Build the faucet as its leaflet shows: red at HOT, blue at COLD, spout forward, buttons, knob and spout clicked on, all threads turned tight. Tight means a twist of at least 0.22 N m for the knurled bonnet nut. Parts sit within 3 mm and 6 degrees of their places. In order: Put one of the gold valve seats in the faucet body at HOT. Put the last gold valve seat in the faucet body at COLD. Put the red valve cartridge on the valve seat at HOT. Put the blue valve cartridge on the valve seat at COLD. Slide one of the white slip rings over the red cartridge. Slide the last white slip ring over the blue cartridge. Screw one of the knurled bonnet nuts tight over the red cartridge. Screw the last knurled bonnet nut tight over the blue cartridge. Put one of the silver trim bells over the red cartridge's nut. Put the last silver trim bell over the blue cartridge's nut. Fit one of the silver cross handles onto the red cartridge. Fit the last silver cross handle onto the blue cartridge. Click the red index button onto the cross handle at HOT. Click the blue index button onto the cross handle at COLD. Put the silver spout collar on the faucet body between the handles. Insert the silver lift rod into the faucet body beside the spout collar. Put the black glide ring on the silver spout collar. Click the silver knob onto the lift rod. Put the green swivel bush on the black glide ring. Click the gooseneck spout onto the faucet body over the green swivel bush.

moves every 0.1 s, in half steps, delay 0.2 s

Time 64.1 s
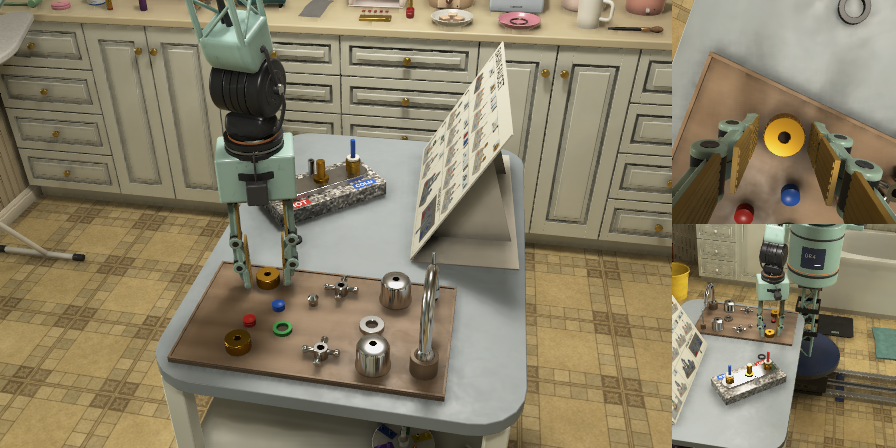C534 R469679485500600500600500509053e453485446

R500500500500500500460
R500500500500500500460
R500500500500500500460
R500500500500500500460
hold
hold
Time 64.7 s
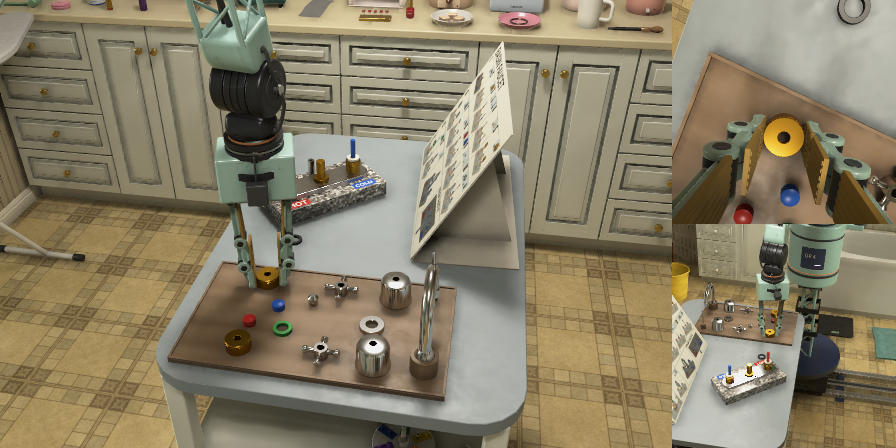C534 R469679485500600500600500509038e453485446

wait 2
R500476504500494500500
R501452513500484500500
R503430534500462500500
R505426557498440499500
R505428572497428501500
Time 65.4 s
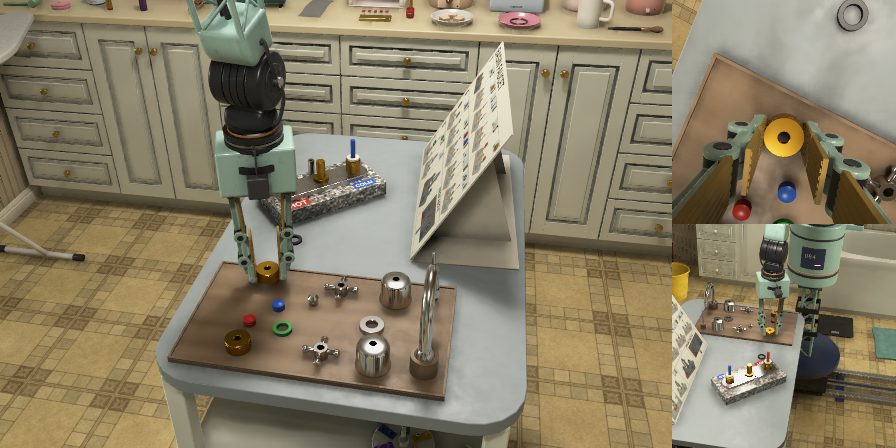C534 R470673487500600501599500517038e451479442

R505430577498422499500
R506434575502422501500
R506436575502422501500
R506434575502422501500
R506434575503420499500
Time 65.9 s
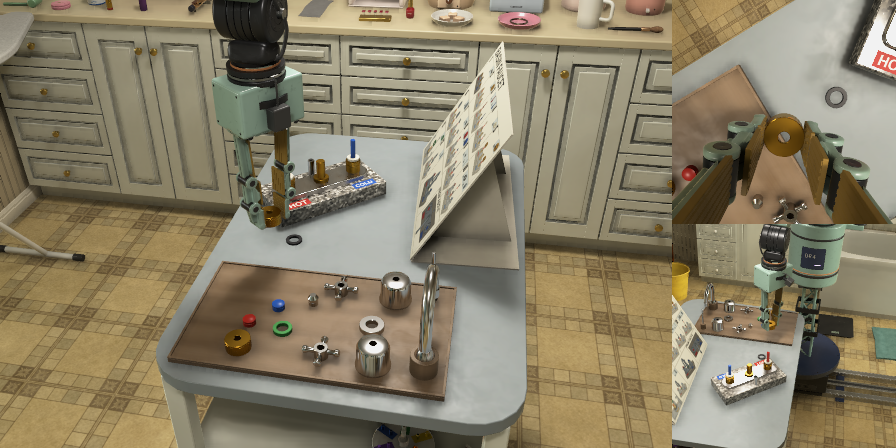C534 R471654505500600499567501574038e446475441

R506432575503420499500
R506432575502422501500
R506436575502422501500
R506440575502422501500
R506446575504420500500
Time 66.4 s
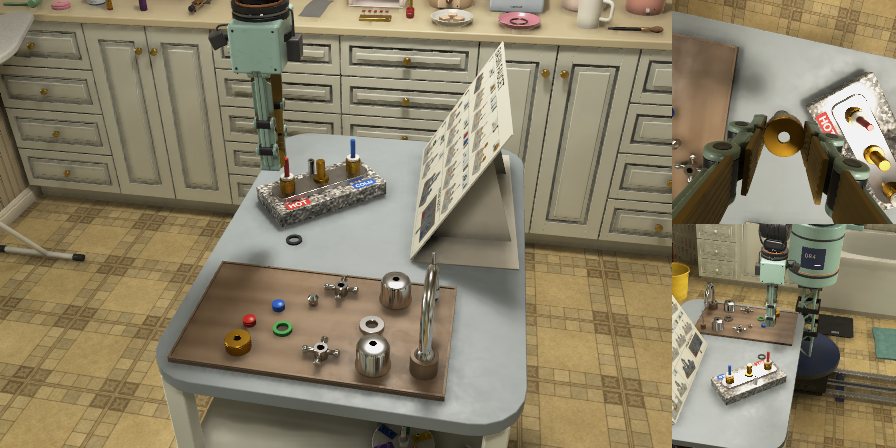C534 R473637524500600499501501600038e443475442

R506460575503420499500
R505492572502422501500
R505528568502430501500
R505572548504452500500
R502600525504476500500
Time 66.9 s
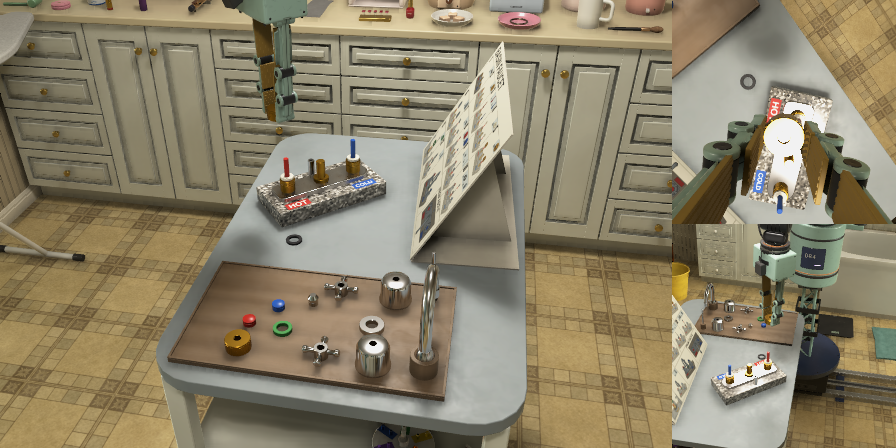C534 R474627543500600498435501576038e443485450

R501606507
R502592501
R501568498
R501546498
R499524497
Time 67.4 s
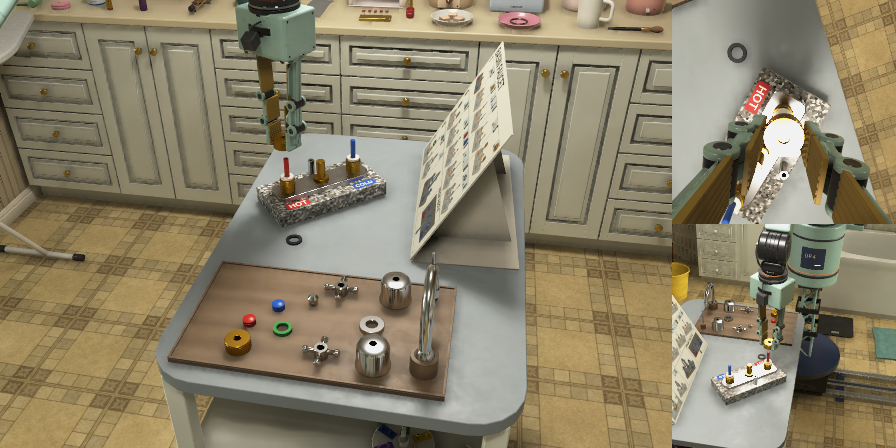C534 R475650548500600499424500564038e445498457

hold
hold
hold
hold
R503504499
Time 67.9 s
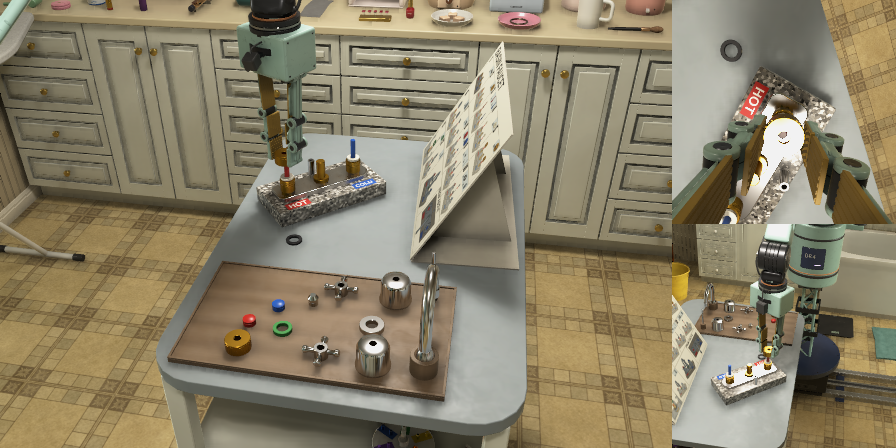C534 R475654548500600500424500565038e445499458

R503506497
R503510499
R501510498
R500512500501500498500
R500512500
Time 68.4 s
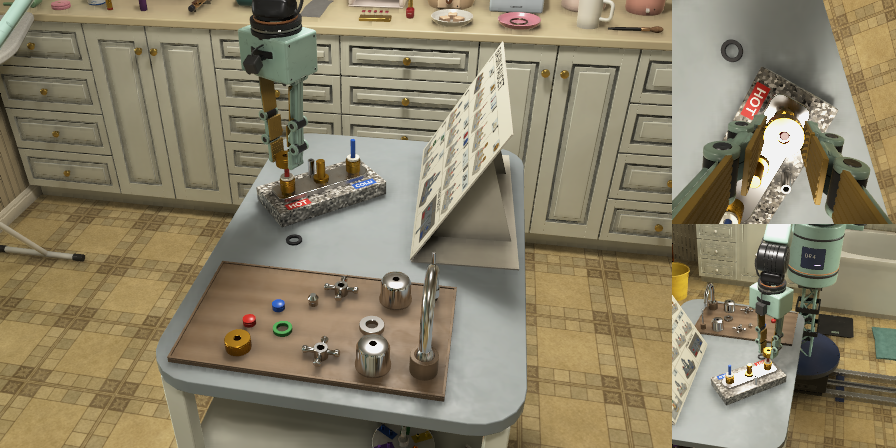C534 R475656548500600500424500565038e446501458

R500512500
R500512500
R500512500
R500510500
R500512500
